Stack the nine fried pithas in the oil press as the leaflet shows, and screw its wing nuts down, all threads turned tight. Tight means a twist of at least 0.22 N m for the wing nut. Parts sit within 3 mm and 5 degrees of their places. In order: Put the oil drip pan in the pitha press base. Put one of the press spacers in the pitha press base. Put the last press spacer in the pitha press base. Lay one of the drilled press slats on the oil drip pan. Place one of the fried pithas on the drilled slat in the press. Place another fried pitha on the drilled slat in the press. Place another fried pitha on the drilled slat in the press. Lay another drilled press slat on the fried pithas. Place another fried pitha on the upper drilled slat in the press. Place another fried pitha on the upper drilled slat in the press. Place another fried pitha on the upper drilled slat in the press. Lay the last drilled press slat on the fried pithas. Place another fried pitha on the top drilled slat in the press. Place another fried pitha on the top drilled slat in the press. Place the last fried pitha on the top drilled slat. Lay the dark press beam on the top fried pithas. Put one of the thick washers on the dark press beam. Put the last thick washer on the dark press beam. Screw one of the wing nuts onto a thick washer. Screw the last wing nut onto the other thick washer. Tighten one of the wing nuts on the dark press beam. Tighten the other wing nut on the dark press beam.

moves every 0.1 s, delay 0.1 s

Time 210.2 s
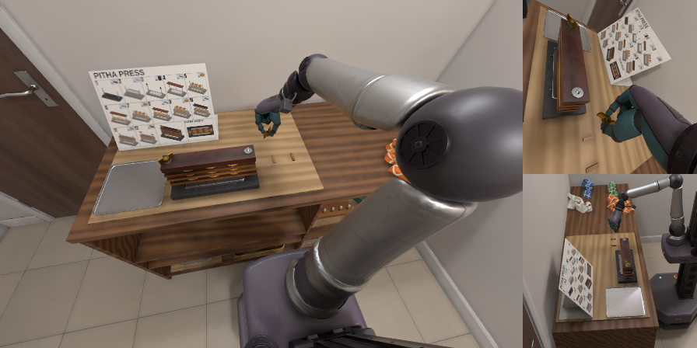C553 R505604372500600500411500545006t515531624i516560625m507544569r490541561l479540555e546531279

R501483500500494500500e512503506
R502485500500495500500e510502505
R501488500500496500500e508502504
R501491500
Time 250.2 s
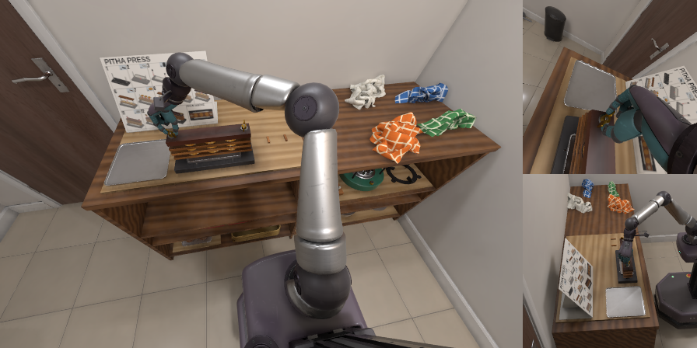C553 R422608377500600500402500521010t514529625i515564626m506543574r490540566l478539560e524554326

R501499499500541500500i499502500
R501498499500528501500
Ri499501499
hold
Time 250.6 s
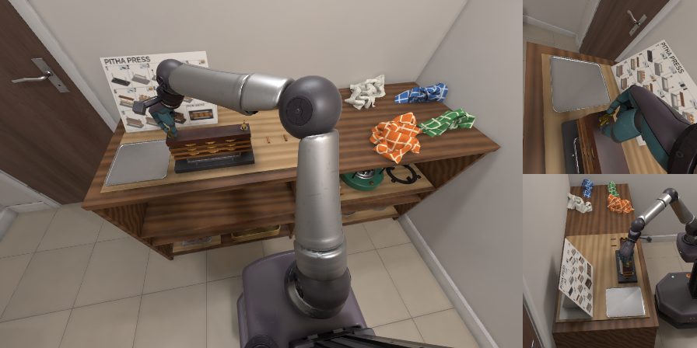C553 R422608377500600500417500555011t515528624i515566626m506543575r490540566l478539560e520546315

R501499499501501500500t505501500
Ri499500500
hold
hold
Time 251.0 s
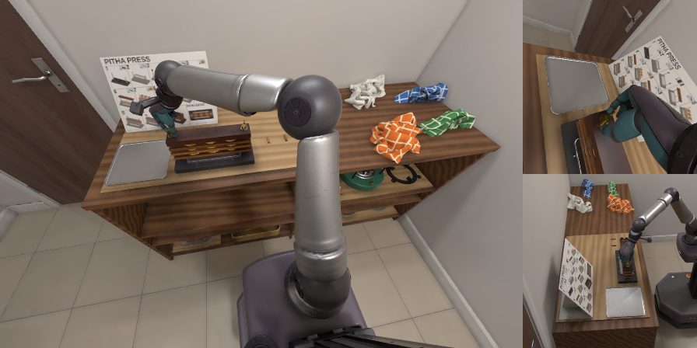C553 R422608377500600500418500558011t515528624i515566625m506543575r490540566l478539560e519545314

hold
Ri499499500
R500499499
Rt504501500
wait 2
R501499499500521500500t505502500
R501499499500540500500e473488471
R501498499500541500500
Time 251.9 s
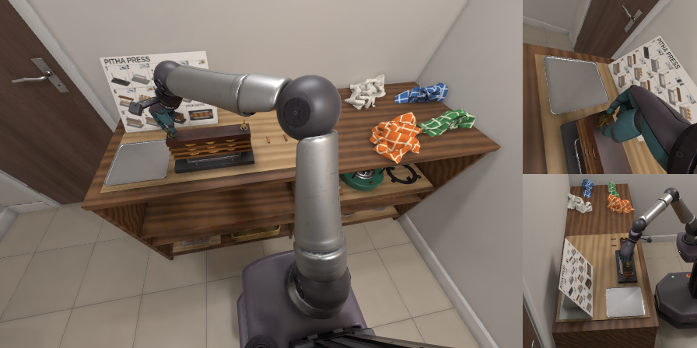C553 R422608377500600500421500562011t515528625i515565626m506543574r490540566l478539560e518545313

R501498500501525501500i500499499
Rt505503499
Ri500498499
hold
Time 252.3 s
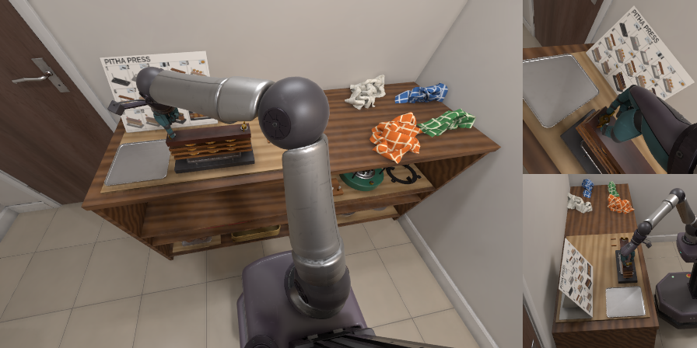C553 R422608377500600500448500585012t514528625i515565625m506543575r490540566l478539560e512542306

Rt503504499
R501498499500501500500t502509498i501494498m500500498r500500499l501500498
R501498499500509500500t502515497i501488497m500500497r500500497l501500497
R501499500500529500500t503518495i502485495m500500497
R501498500500542500500i502486496m500500497r500500497l501500497
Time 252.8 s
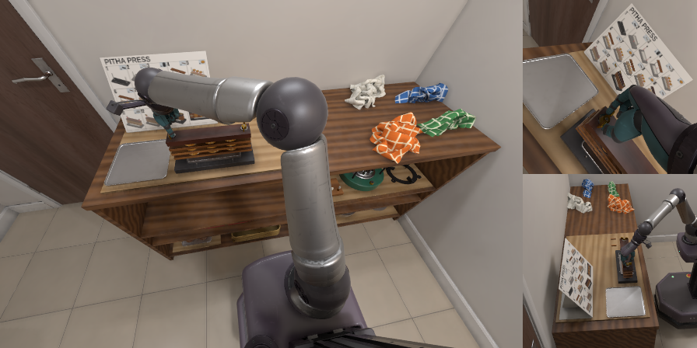C553 R422608377500600500452500588007t512531624i516563625m506544572r490540564l479539558e511542305

R502498500501535500500t505512497i501488497m500500497r500500497
Rt506508498i500493498m500500497l500500498
Rt506506499i499496499m500500497r500500497l500500498
Rt506504500i499498500m500500497l500500498
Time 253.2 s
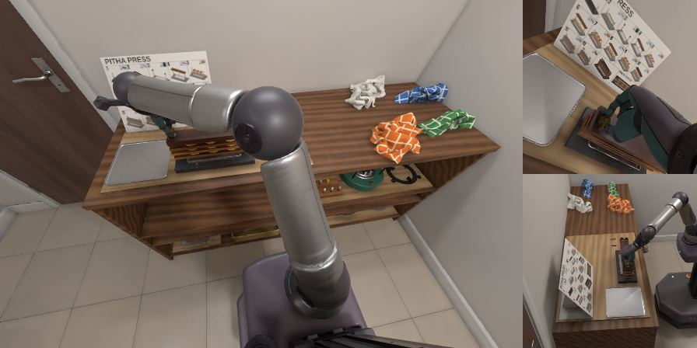C553 R422608377500600500485500599005t509532623i517561625m506544569r491540561l479539555e503543302

Rt506503500i499499500m500500497r499501498l500501499
R503499499500506500500t506500500i499500500m500500499r499502500
R503499500500521500500i499501500m500500502r499501502l500501501
R503499499500532500500t506500500m500500504r500500503l500500502
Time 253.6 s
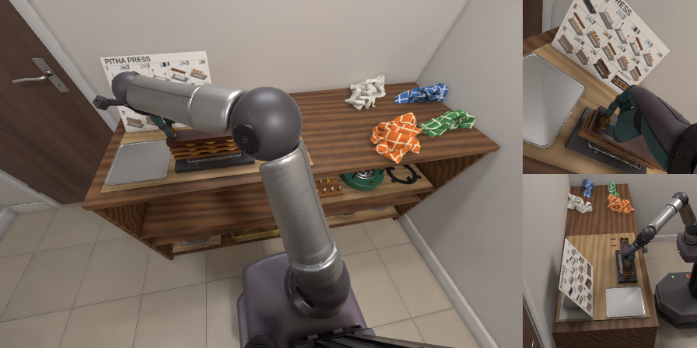C553 R422608377499600500493500600007t509530623i517562625m506544566r490541559l479540554e501544301

R503499499500527499500m500500504r500500503l500499503
R503499499500515499500t506500501i498502500m500500503r500500503
Rm500500502l501500502
R503499499500502500500m500500502
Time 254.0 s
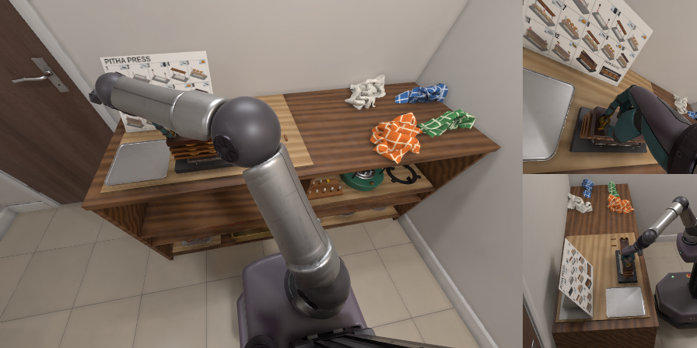C553 R422608377500600500516500599008t509530624i517562625m506544571r490541563l478539557e496546301

Rr500500501
Rl500500501
R503499499500506500500m500500501r500500501
R503499500500525500500
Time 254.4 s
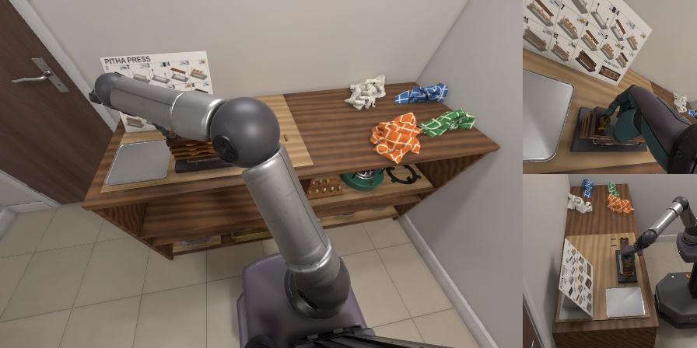C553 R422608377500600501517500598008t509530624i517562625m507544572r490541564l479540558e495546301

R503499500500539500500
R503499499500533499500
R502499498500518499500t506500500
hold
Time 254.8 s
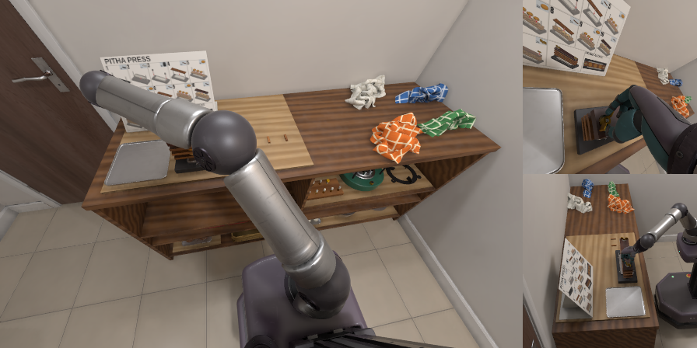C553 R422608377500600501549499587008t506530624i517562625m507543573r490541565l479540558e487553303

hold
hold
R504499498499512500500
R504499498499522500500
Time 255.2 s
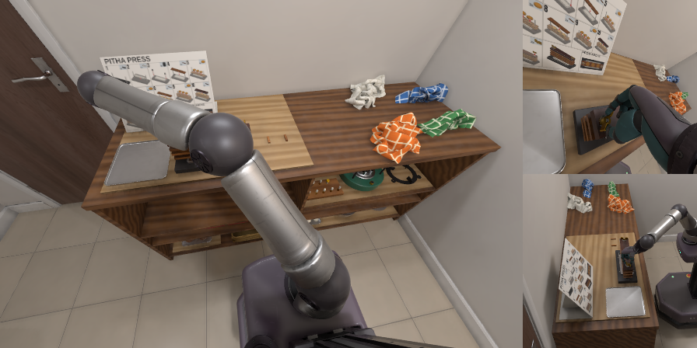C553 R422608377500600501552499586008t505530623i517562625m507543573r490541565l479540558e485554303

R504499497499521499500
R504499497499513499500
hold
hold
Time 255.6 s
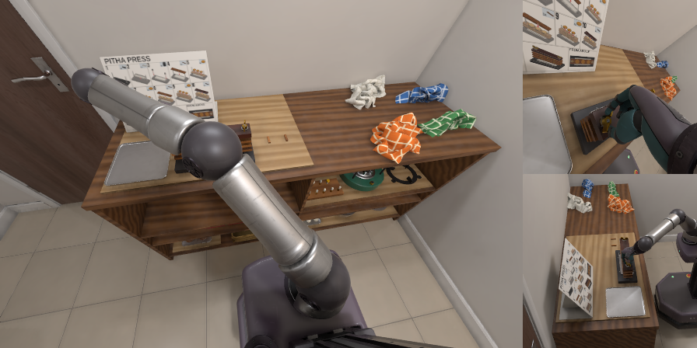C553 R422608377499600501566499575007t500530622i519561625m507543573r490541565l479540558e481559304

hold
R504499497499487499500t514499502i498503501r500500501
R504498497499472499500t513498502i498504501m500500501l500499501e527474495
R504496497499463499500t513496502i498506501e536468494
R503493498499463499500i498506500m500500501e535473495
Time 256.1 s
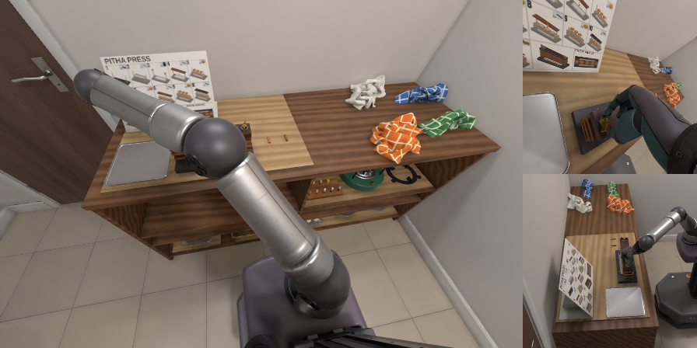C553 R422608377500600501556499583008t504530623i519562625m507543573r490541565l478539559e484555303

R502485498500469500500t508496501i498507500r500500501
R501478498500477500500t506495500i497508500
R501472493500486500500t505482500i496520499
R502468488t501473500i499527500
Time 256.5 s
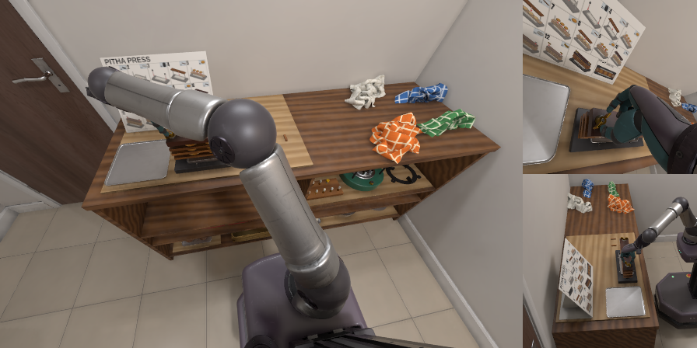C553 R422604377500600500521500598017t516525624i516570625m507543574r490541566l478539559e494547301

R504461481t499470499i500528499
R505454476
R505452473t499488498i501509498
R505454473t499495499
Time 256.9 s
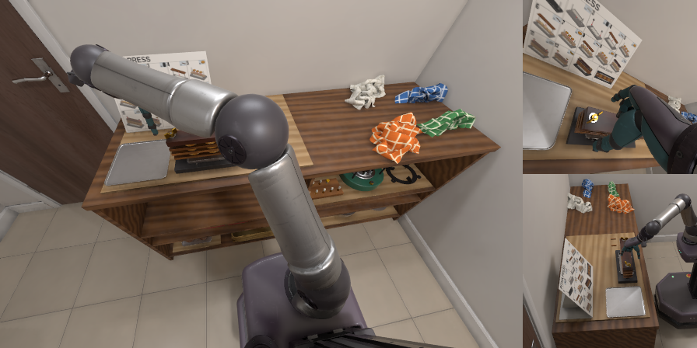C553 R423592372500600500515500599065t516493624i515602625m507543574r490541566l478539559e498543298

R505466476
R505479480i500501500
R503491487
hold
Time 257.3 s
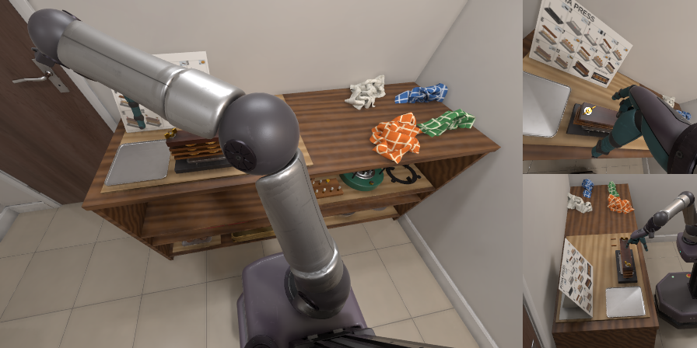C553 R424579363500600500515500599072t515488623i515606624m507543574r490541566l478539559e500540293

hold
hold
hold
hold
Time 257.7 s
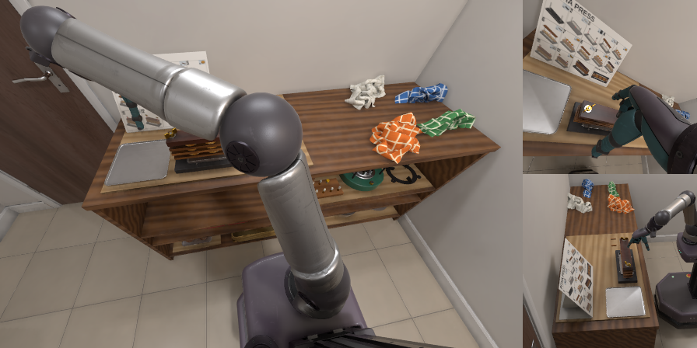C553 R424579362500600500515500599072t515488623i515605624m507543574r490541566l478539559e500540292

hold
hold
hold
hold
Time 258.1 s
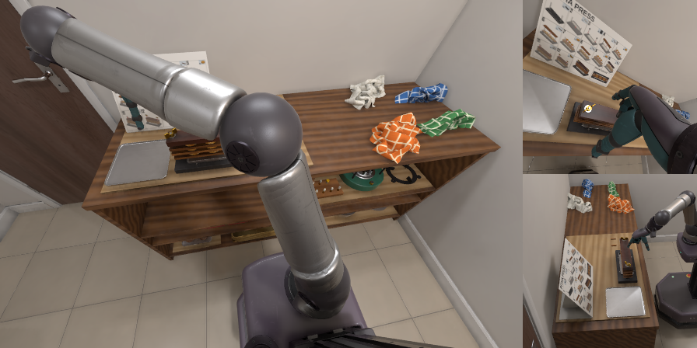C553 R424579362500600500515500599072t515488623i515605624m507543574r490541566l478539559e500540293

hold
hold
hold
hold
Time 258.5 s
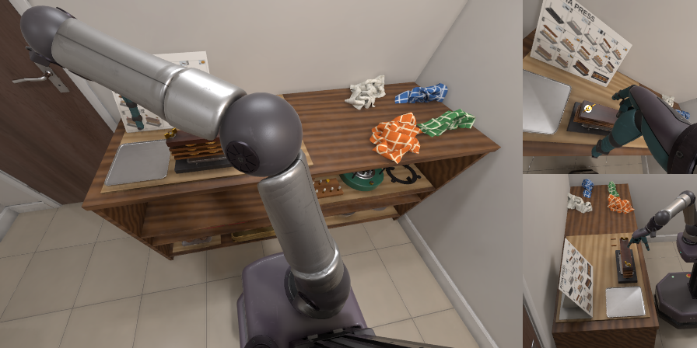C553 R424579362500600500515500599072t515488623i515605624m507543574r490541566l478539559e500540293

done
